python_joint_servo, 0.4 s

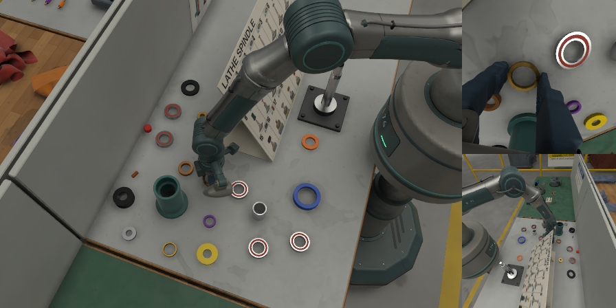R joints -8 72 81 10 29 -21, 623 104 12, -4 8 -100, -35 93 9, 53. Torso joints 344. Base. Camera 575 574 1116, 0 -46 -89, -100 -2 1
arm.servo_j([-0.139, 1.258, 1.409, 0.178, 0.501, -0.373])
arm.gripper.move(0.053)
torso.move(0.344)
base.move(0.000, 0.000, 0.000)

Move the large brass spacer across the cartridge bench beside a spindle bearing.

arm.servo_j([-0.138, 1.260, 1.407, 0.187, 0.504, -0.384])
arm.gripper.move(0.064)
